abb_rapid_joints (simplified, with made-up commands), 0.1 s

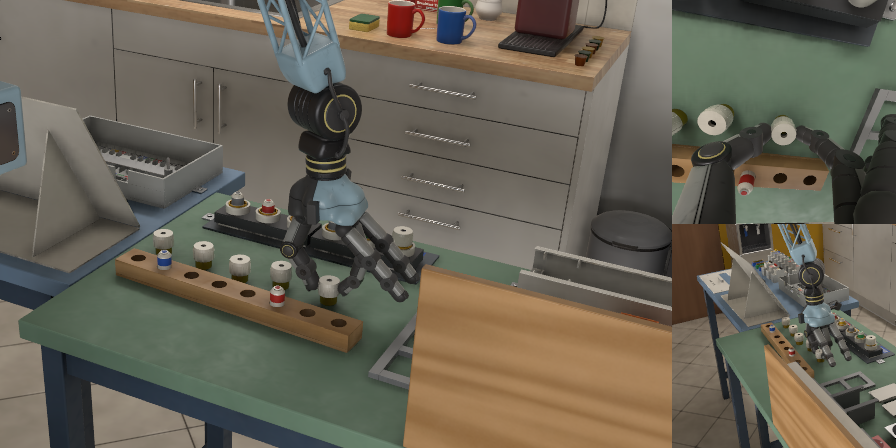R joints 4 66 -10 97 19 17 53, 707 -153 41, 2 -8 -100, 19 -98 8, 28, tips 0 -28 176, 30 123 159, 0 24 178, -30 123 159. Torso joints 785. Camera -410 -792 742, 79 45 -43, 51 -86 5
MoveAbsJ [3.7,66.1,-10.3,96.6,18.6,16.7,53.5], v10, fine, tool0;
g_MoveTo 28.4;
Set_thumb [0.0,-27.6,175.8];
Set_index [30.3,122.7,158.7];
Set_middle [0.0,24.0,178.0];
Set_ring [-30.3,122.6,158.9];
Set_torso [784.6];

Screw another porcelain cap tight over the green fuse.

MoveAbsJ [3.3,64.3,-10.7,97.5,18.3,17.6,53.3], v80, fine, tool0;
g_MoveTo 12.6;
Set_thumb [0.0,-16.0,172.0];
Set_index [30.3,114.7,164.7];
Set_middle [0.0,7.1,172.0];
Set_ring [-30.3,114.6,164.9];
